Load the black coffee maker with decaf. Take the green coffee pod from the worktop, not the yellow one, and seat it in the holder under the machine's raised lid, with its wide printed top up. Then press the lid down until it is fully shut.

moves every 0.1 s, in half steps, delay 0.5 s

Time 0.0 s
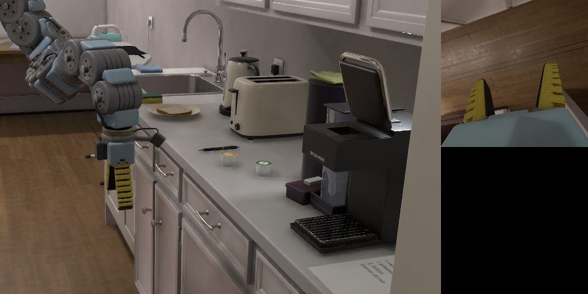C516 R447621550500600500535500407092e409564591

hold
R505500507
R513500517501500497497
R528498534502500495500
R543498552503500492500
R557498570505500490500e489514511
R560500578504500488495e493522503
R563500581506500487500e500524506
R568498583508500486500e512522510
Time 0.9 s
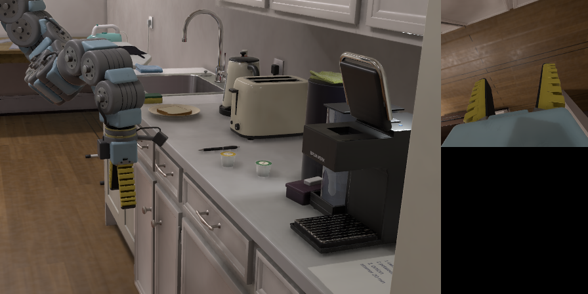C516 R450621554502600501535500406089e409564593

R565498582508500486500
R563498581508500486495
R566498584506500487500
R565498582506502487497
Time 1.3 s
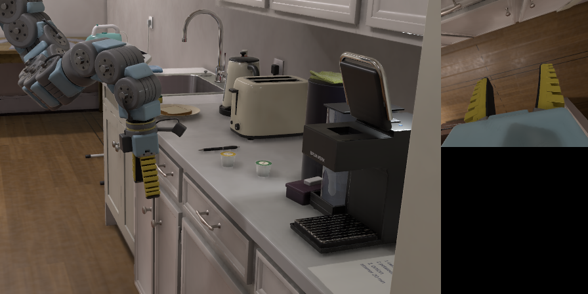C516 R463620571510599503535499406084e408568595

R565500582507500485500
R565498582505500485497
R565496582506500487500
R567496581506500487497
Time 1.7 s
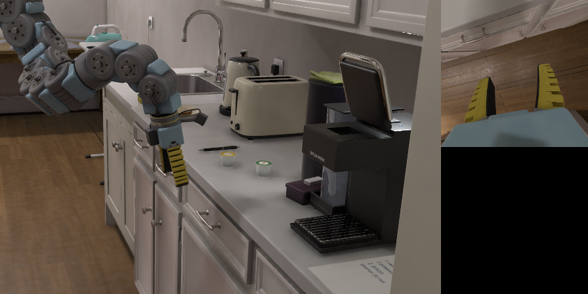C516 R478620589519598507535500406080e413572600

R565498580505500485500
R565498582505500485497e528508541
R565498580505500485500
R567498580503500486497
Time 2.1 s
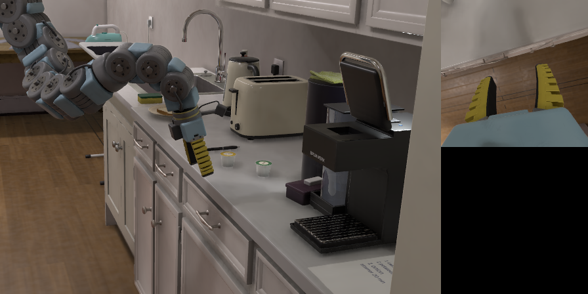C516 R493620607529595511535500406075e420576607

R567494580503500486500
R565494582506500487497
R563496577506502487500
R559498572503502486500
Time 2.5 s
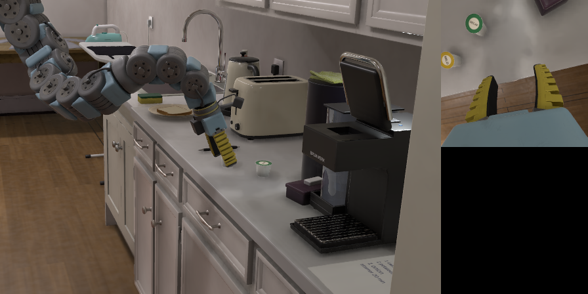C516 R507619625538591515535500406070e429578617

R543500556502500489500
R529500536502500493500
R516500515
hold
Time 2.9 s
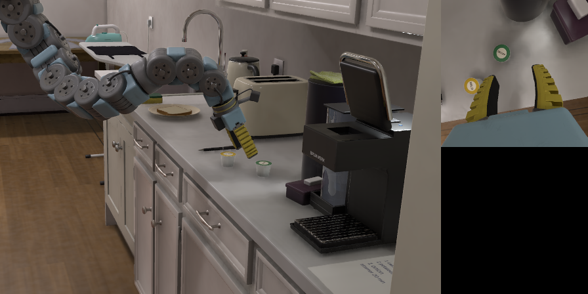C516 R522618643546587518535501406065e438580629

R500500500499500498500
R499500498
R499500498500500500497
R501506497500500500497
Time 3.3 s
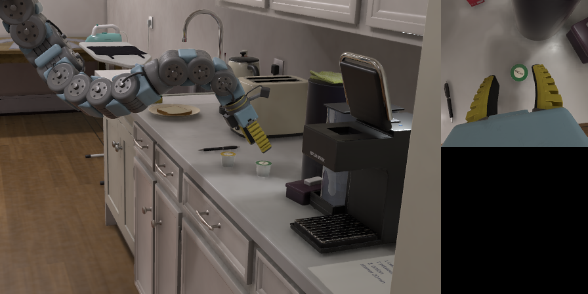C516 R529618652550584519535500406065e442582636

R504512499
R506526498
R511538496500500500497
R513540495
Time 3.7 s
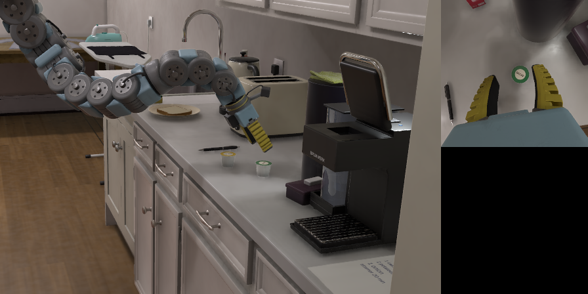C516 R529618652551584519535500406063e442582636

R512534498499502498497
R509526501
R505520502500500500500
R504512500
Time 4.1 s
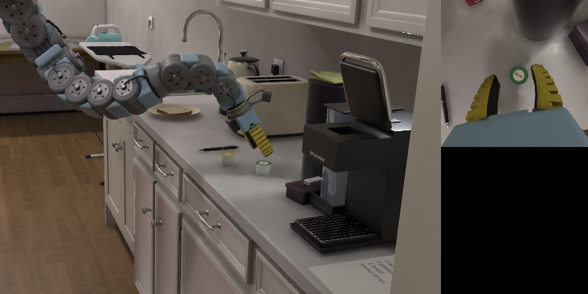C516 R531624652551584519535500406061e443584638

hold
hold
R499500498500500500483
hold
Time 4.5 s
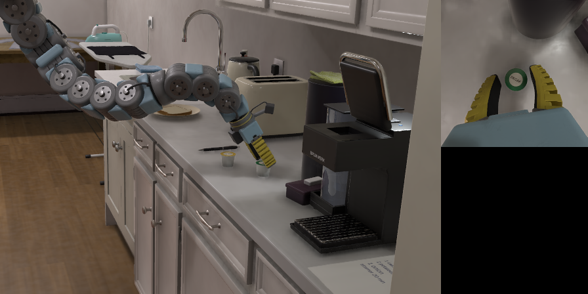C516 R533630652551584519535500406058e444587640

hold
hold
hold
hold
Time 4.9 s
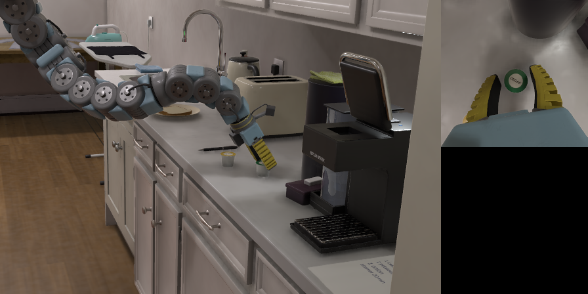C516 R533631652551584519535500406055e444587640

R500488500
R499474498
R500450494
R498430488
R499414479e506446476
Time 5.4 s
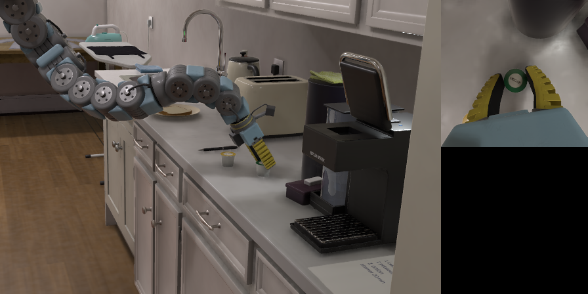C516 R533631651551584519535500406044e444587640

R495408470500500500500
R495416464
R494410466
R494404466
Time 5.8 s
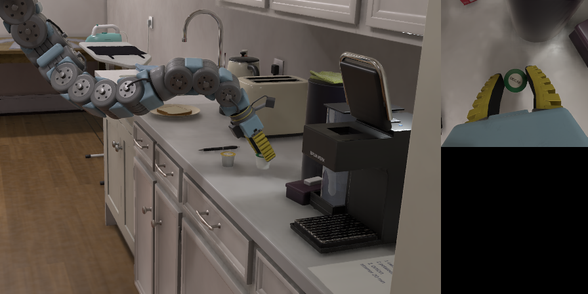C516 R532620650551584519535500406044e444582637

R494402468
R492406469
R494406466
R495412470e508430488
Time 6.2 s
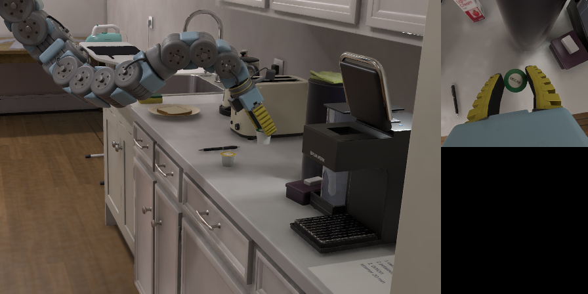C516 R531600643551584518534500406044e445569631

R495424474
R495444482
R498468488
R500484496
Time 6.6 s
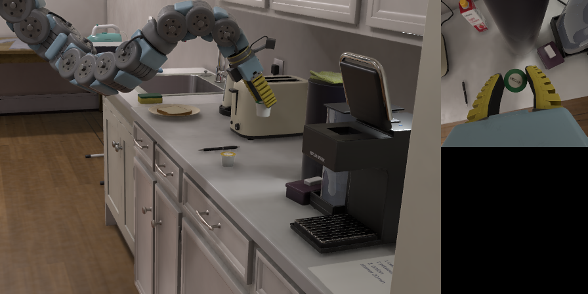C516 R529579635552584518534500406044e448555625

hold
R500500500
hold
hold
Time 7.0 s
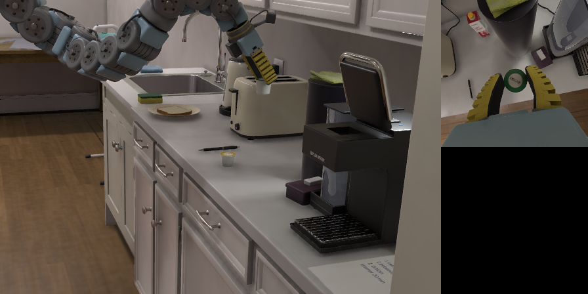C516 R528567631551584519535500406044e449545624

B500494500
B500485500
B500474500
B500464500
B500455500
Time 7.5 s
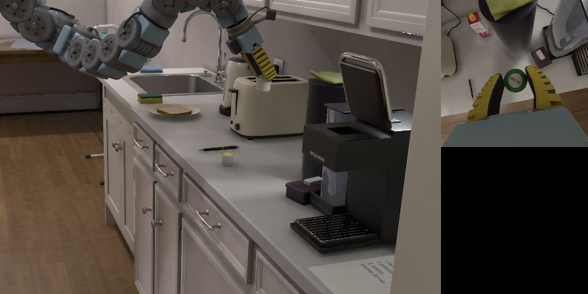C516 R528566631551584519535500406044e449545624

B500448500
B500442500
B500438500
B500436500
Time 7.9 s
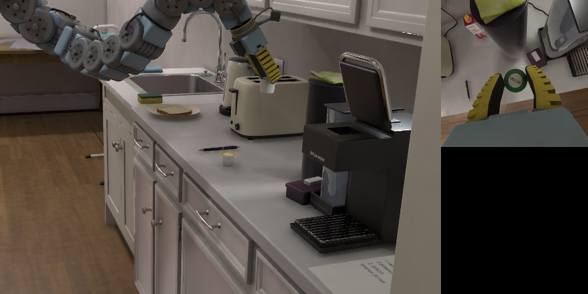C516 R532566621551584519534500406044e453545614

B500435500
B500436500
B500439500
B500444500
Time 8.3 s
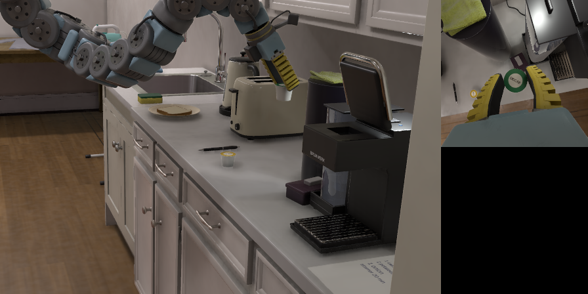C516 R541566597551584519534500406044e462545590

B500450500
B500458500
B500467500
B500476500
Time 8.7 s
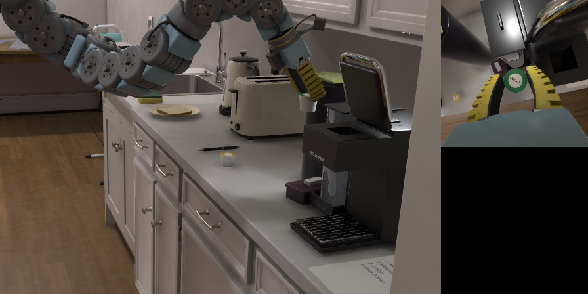C516 R551566570551584519535500406044e472545563

B500487500
hold
hold
hold
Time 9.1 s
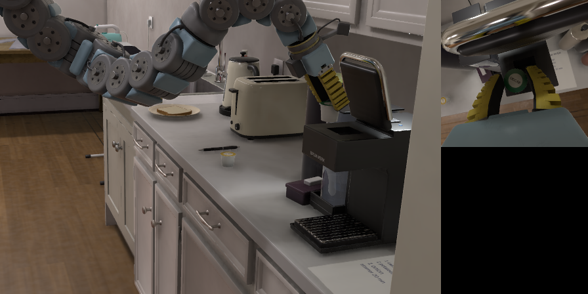C516 R558566552551584519535500406044e479545545

hold
hold
R510506503
R519514506500498500500
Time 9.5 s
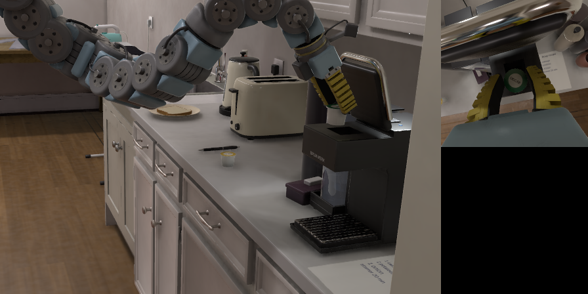C516 R559566549551584519535500406044e480545542

R523520509
R523526509
R515528507
R505528502
R499526498
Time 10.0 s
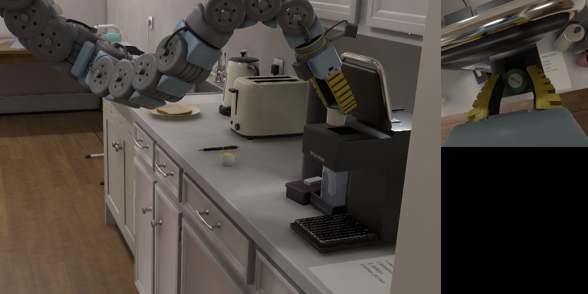C516 R561567550551584519535500406044e482545544

R499520498500500500509
R500510500
hold
hold
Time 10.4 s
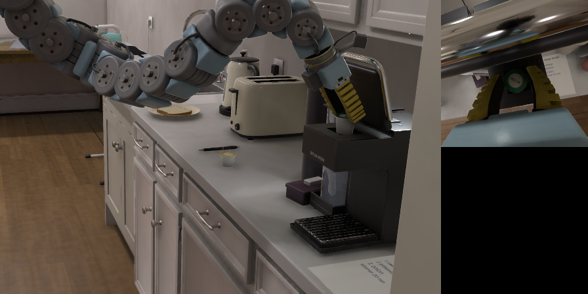C516 R565573551551584520536500407044e484549546

hold
hold
R495488498501500497500
R490474495500500496497
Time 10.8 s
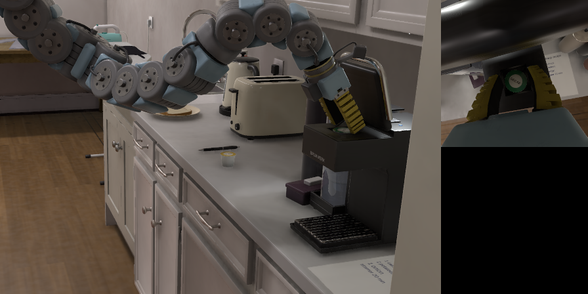C516 R565577551551584519536500407053e483551546

R479452491502500493500
R475428490505498490479
R479414489507500489500
R488402496508500486471
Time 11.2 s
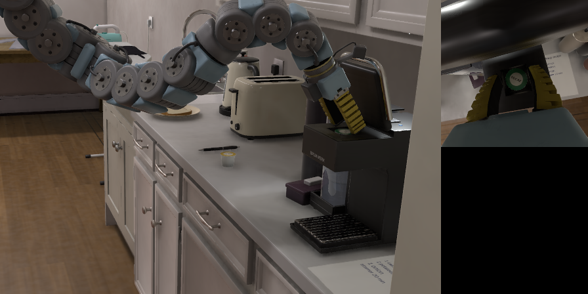C516 R564576551551584520536500407053e483551545

R494396500507498485500
R500400500506498487476
R517414506507500489500
R538430516505500490500
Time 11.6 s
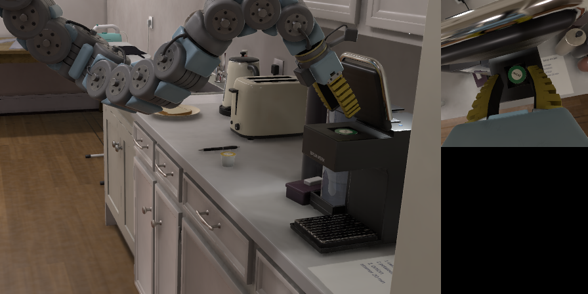C516 R560563549557580521536499407034e478545539

R553462522
R560490524501500497500
R553518522
R539534513
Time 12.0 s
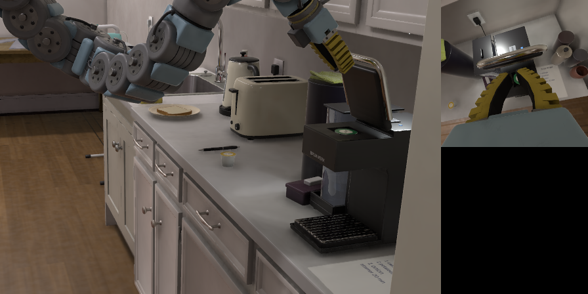C516 R559541549565572524536500407000e479533537

R522538507
R507530502
R499520498
hold
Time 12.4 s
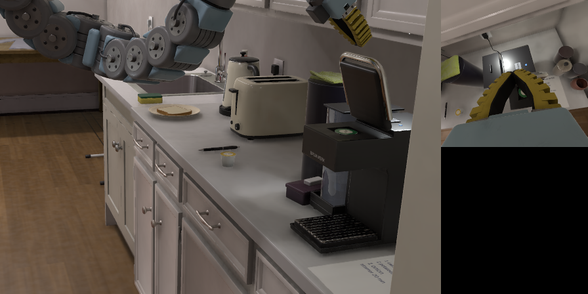C516 R571534554567570527537501407000e488529546

hold
hold
R490506495
R479512491
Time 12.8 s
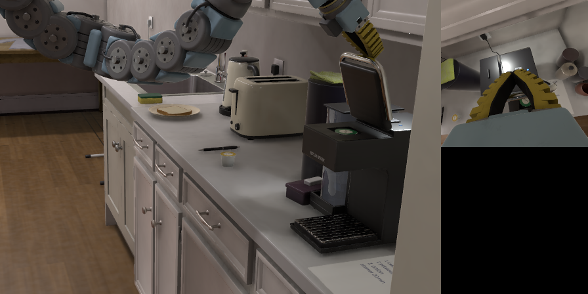C516 R575541555567569526536500407000e489533547

R464520484
R451528482
R445538480497500508500
R447542479495500515500
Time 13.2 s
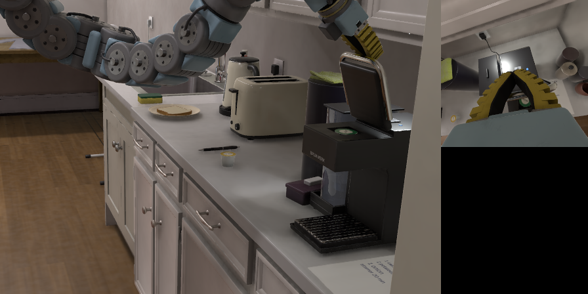C516 R575542555567569526536500407000e488534546

R453542484495498515500
R454554481494498517500
R462560484494500519500
R470556488496500517500
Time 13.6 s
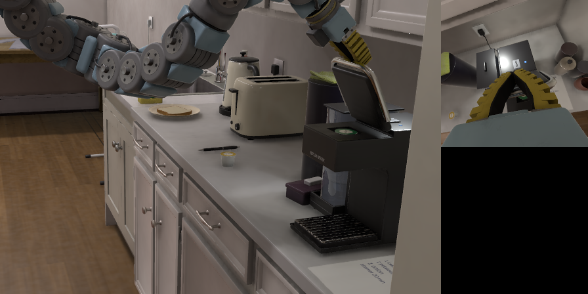C516 R566547551567570525535500406000e480540538

R479548491496500512500
R487540494497500508500
R496532500498500505500
R496526500
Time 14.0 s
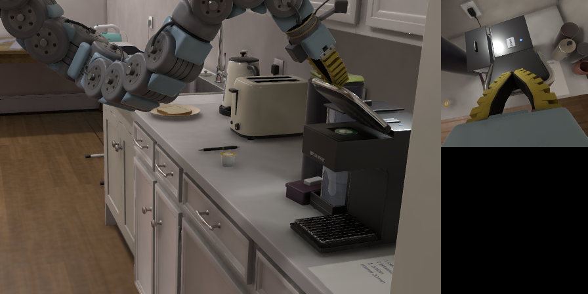C516 R555558548558579522536500407000e475545535

R498524501
R497524499
R499526498
R497534499
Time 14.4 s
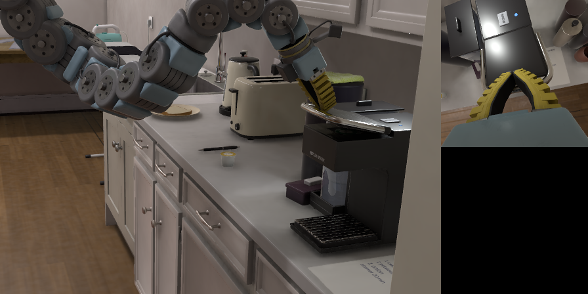C516 R551568546551584519535500406000e473549534

R497540499
R496546500
R496540500
R495540498
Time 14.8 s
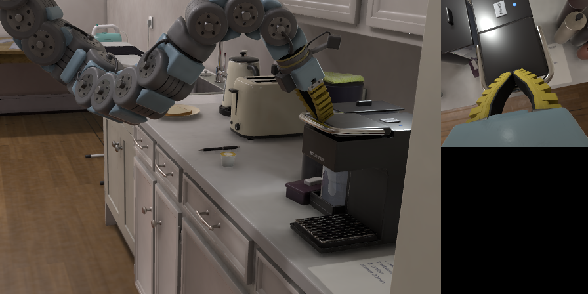C516 R551572546551584519535500406000e472552534

hold
hold
R495528498
R495512498501500502510e500496504
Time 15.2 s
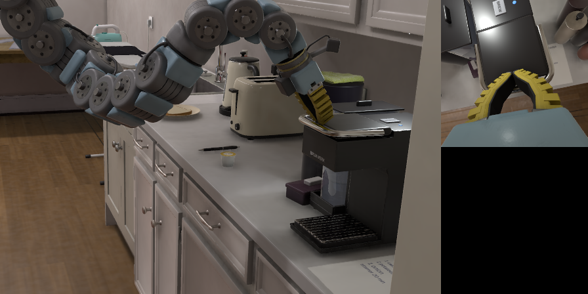C516 R551573546552583519535499406000e471553534

R490480495501500502506
R483448494501500502540
R475430490499498498540
R460436485500498500540e469448480
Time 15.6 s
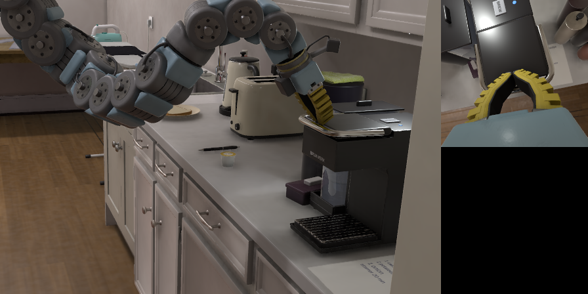C516 R551573546552583519535499406000e471553534

R460458485501500502540e465454492
R476470492500500500537e474468499
R488486496
R497496497
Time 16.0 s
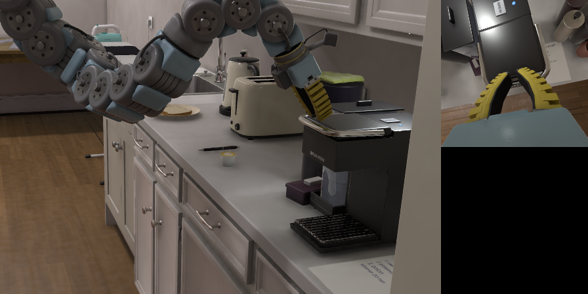C516 R548565545551584519535500406026e470545531

hold
hold
hold
hold
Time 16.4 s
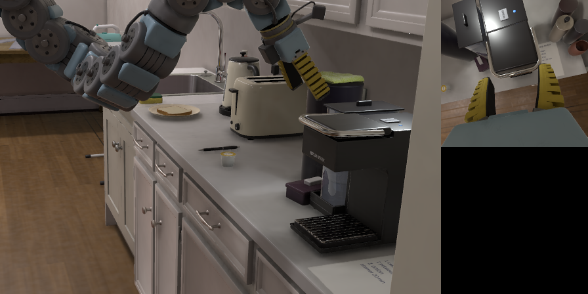C516 R541557542551584519536500407092e464538530

hold
hold
hold
hold
